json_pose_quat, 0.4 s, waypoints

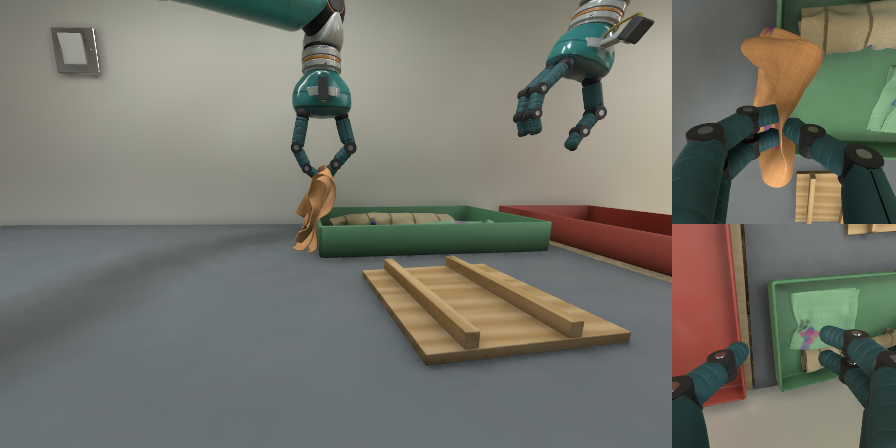R 628 -337 178, -2 27 -96, -10 96 27, 59, tips 0 -39 146, 12 38 147, -12 38 147. L 634 20 116, 0 -1 -100, 10 -99 1, 0, tips 0 8 142, 12 -9 145, -12 -9 145. Base. Head 0 10. Camera 180 0 113, 98 0 -18, 0 -100 0
{"right": {"position": [0.628, -0.337, 0.178], "rotation": [0.002, 0.050, -0.989, -0.136], "gripper": 0.059, "thumb": [0.000, -0.039, 0.146], "index": [0.012, 0.038, 0.147], "middle": [-0.012, 0.038, 0.147]}, "left": {"position": [0.634, 0.020, 0.116], "rotation": [0.004, 0.999, 0.050, 0.002], "gripper": 0.000, "thumb": [0.000, 0.008, 0.142], "index": [0.012, -0.009, 0.145], "middle": [-0.012, -0.009, 0.145]}, "base": [0.000, 0.000, 0.000], "head": [-0.001, 0.176]}

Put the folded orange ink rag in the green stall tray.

{"right": {"gripper": 0.060}, "left": {"position": [0.639, -0.075, 0.074], "rotation": [0.047, 0.998, 0.050, 0.000], "thumb": [0.000, -0.006, 0.135], "index": [0.012, 0.003, 0.139], "middle": [-0.012, 0.003, 0.140]}, "head": [0.000, 0.176]}
